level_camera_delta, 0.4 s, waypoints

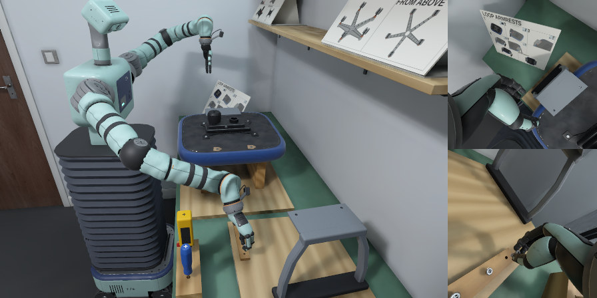R 67 694 627, 0 100 0, 47 0 -89, 4, tips 13 31 104, 20 48 105, 5 48 104. L -73 314 1416, 8 73 -67, 9 -68 -73, 52, tips 12 -7 104, 18 -72 105, 3 -71 105. Base. Camera 767, 0 48 88, 100 0 0

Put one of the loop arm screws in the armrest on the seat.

R500499500500500500496t501503499i499499500m500499499 L500500500500500500499t500500500i500500500 B500500500
